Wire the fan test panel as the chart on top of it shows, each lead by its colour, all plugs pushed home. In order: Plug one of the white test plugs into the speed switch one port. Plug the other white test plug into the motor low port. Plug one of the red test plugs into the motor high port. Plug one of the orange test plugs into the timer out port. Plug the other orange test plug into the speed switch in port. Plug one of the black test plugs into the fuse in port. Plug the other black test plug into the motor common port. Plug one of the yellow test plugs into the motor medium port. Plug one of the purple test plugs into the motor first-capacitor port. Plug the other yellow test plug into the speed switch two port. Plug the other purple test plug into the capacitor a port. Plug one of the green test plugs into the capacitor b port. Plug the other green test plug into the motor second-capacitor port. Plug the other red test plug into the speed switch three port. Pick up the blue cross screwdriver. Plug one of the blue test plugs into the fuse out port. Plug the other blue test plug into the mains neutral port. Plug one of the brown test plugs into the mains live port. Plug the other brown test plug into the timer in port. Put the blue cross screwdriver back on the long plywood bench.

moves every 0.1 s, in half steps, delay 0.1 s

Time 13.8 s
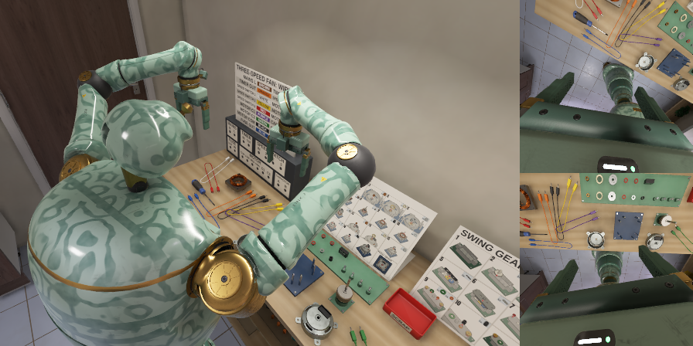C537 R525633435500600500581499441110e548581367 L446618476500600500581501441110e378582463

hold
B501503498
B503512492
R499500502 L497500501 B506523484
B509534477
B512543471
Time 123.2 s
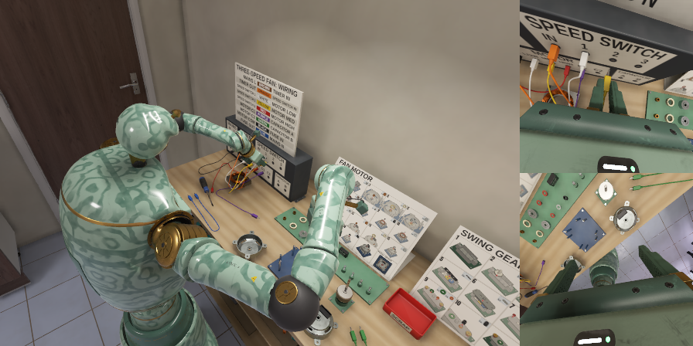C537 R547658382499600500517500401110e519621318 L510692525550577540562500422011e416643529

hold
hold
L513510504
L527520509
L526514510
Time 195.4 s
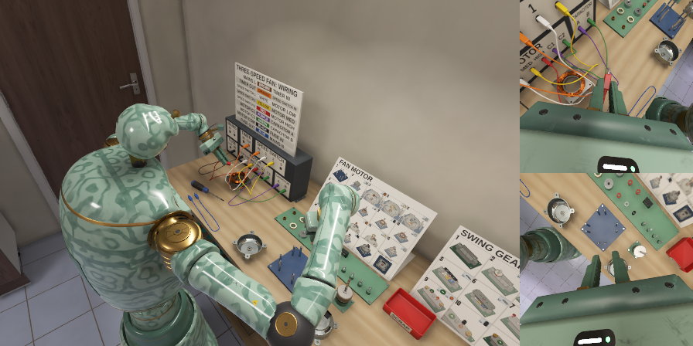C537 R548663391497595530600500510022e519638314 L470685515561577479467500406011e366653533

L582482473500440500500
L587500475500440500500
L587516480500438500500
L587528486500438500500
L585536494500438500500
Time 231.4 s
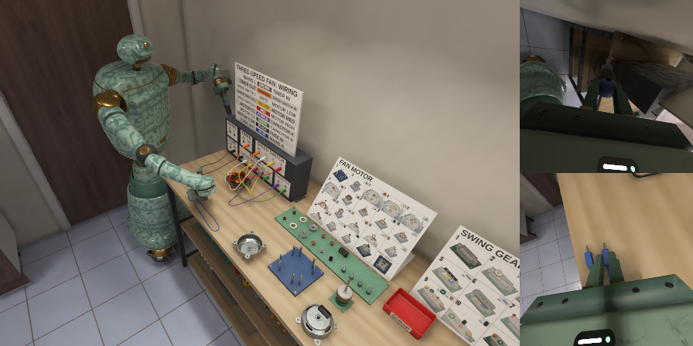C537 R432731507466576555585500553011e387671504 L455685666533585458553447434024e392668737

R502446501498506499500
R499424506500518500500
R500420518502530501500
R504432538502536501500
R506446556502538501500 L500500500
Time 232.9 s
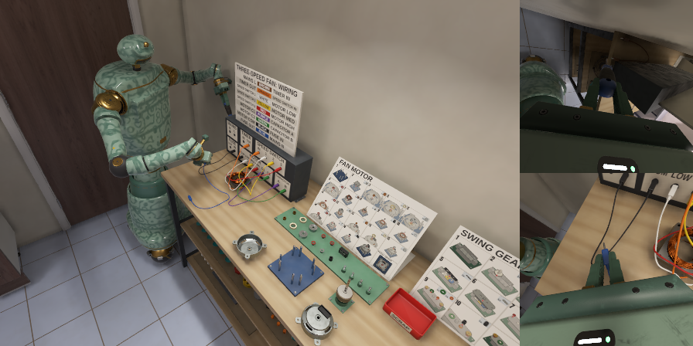C537 R439709548515577562597500476011e364677490 L455686665533585458553447434024e392668737

R511498583500538500500
R513498584500536500500
R513500584501536498500
R512502581501538498500
R513514575500538500500
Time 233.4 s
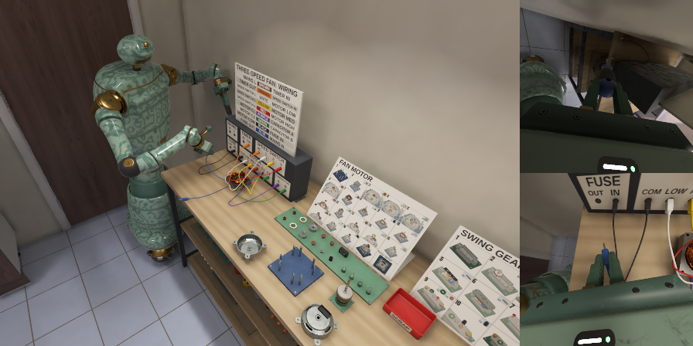C537 R443709573537577552581500442011e370683497 L455686666533585458553447434024e392668737

R518526569498534499500
R530532559498524499500
R539534548500516500500
R535522533
R524506520
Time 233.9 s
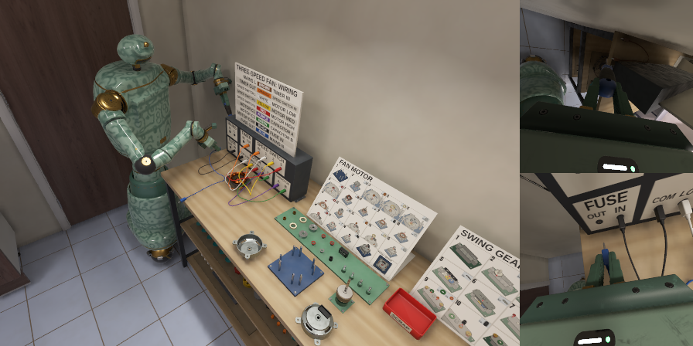C537 R450716591549577540563501422011e379690513 L455686666533585458553447434024e392668737

R514498511
R508500506
hold
hold
hold
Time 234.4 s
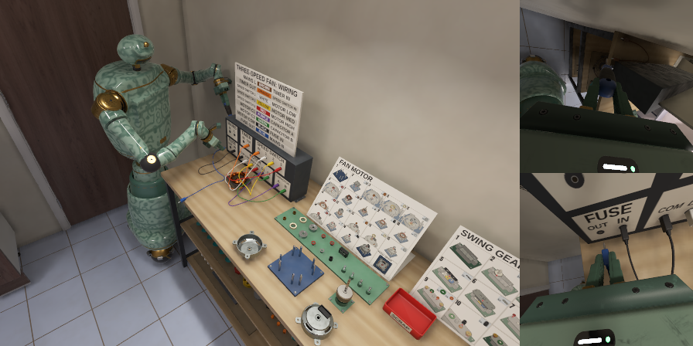C537 R455717594550577540562500422011e382690518 L455686666533585458553447434024e392668737

R511510514501500498500
R523518526
R521514526501500498500
R516504517
R514498513
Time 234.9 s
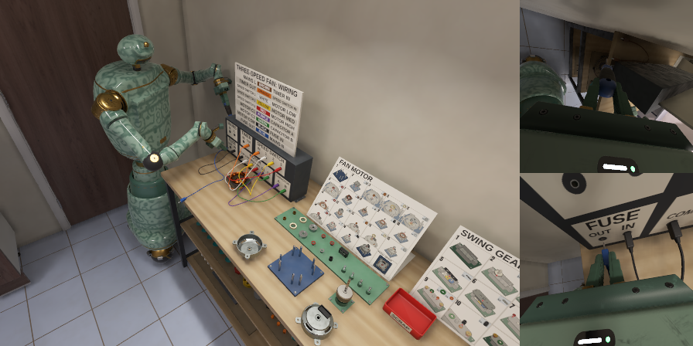C537 R458720598551576540562500422011e384691522 L455686666533585458553447434024e392668737

R514498511
R509500509
R506500505
hold
hold
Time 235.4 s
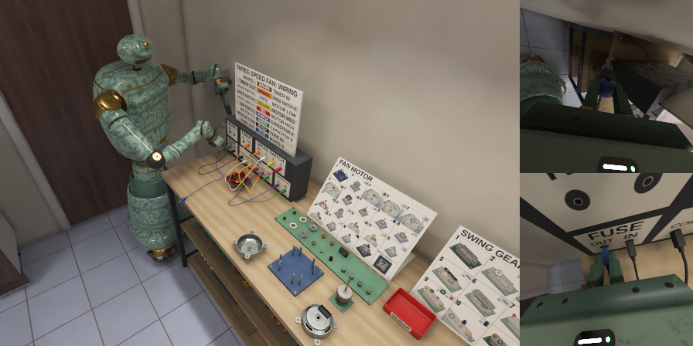C537 R461720600551576540562500422011e386691525 L455685665533585458552447434024e392668737

R509502509
R516502512
R517504515
R516506512
hold
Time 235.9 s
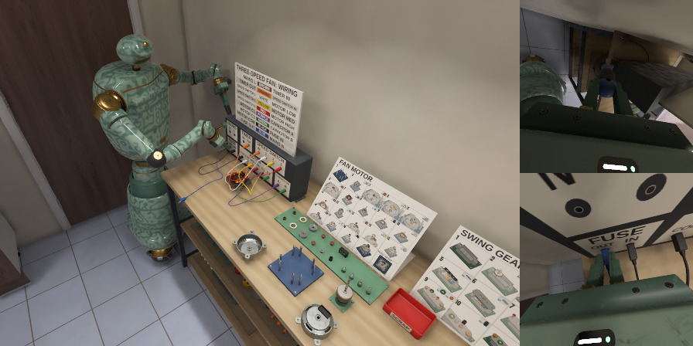C537 R462720601550576540562500422011e387690526 L455685665533585458552447433024e392668737

hold
R506502505
R500500500
hold
hold
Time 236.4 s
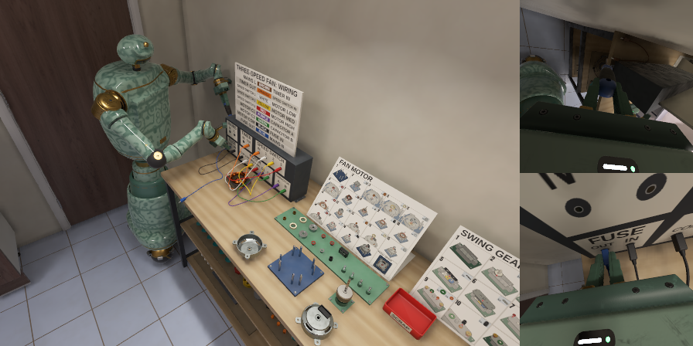C537 R462720601551576540562500422011e387691526 L455686666533585458553447434024e391668737

hold
hold
R500500500500500500511
hold
hold
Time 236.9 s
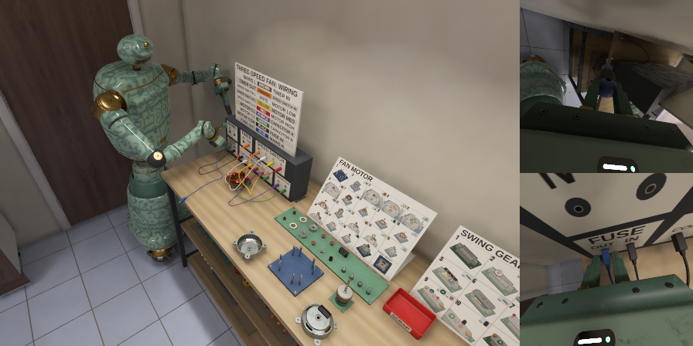C537 R462720601551576540562500422022e387691526 L455686666533585458553447434024e392668737

R497498501
R495494497
R484476488
R470456475500496500500
R457454464500480500500
R451462459500460500500
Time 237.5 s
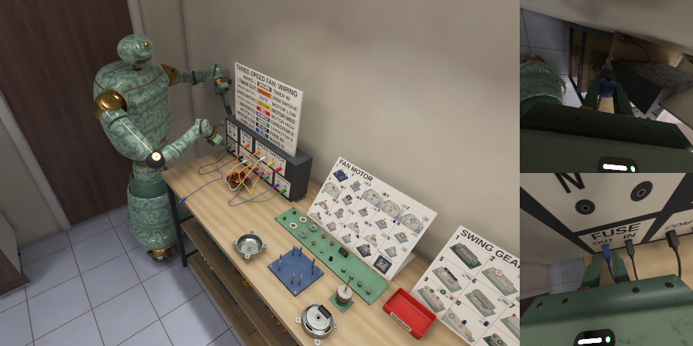C537 R459715598550576541563500422022e386690522 L455686666533585458553447434024e392668737

R455476452500444500500
R462486446501436503500e479472443
R468492442501432503500e486476460
R474494439500432500500
R477496438496432500500
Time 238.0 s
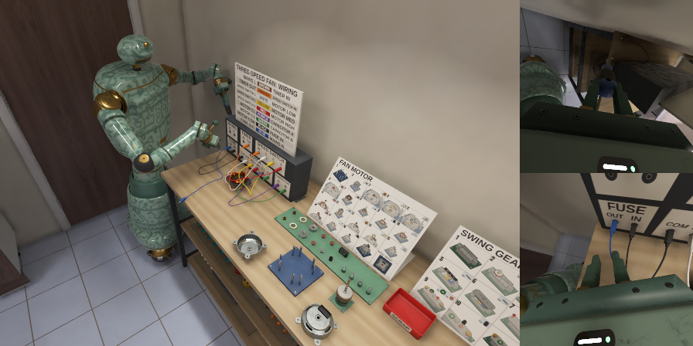C537 R447709585524576560593500462022e380682506 L455686666533585458553447434024e392669737

R479496437490432502500
R480496435484432501500
R480498435479430497500
R481498438478430494500
R481498438479432492500
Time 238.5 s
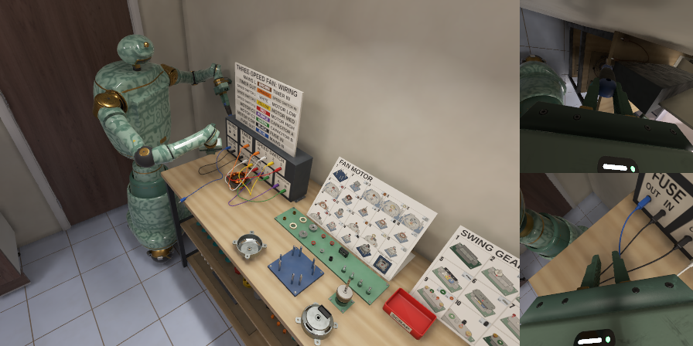C537 R442709569490582556598499518022e386672504 L455686666533585458553447434024e392668737

R480500435478434490500
R480500435482432487500
R480500435486432487500
R480502435488432488500
R480502435492432489500
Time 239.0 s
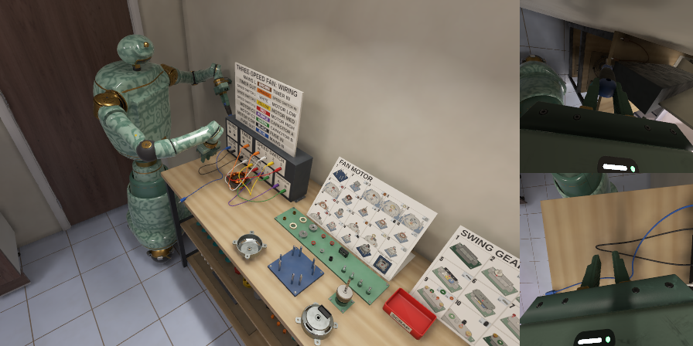C537 R437709551472593524563499578022e389665503 L455686666533585458553447434024e392668737

R480502435495432491500
R480504435498432495500e484484477
R481504438499434502500e487470476
R481504438498434508500e494464480
R481506438498434513500e497462483
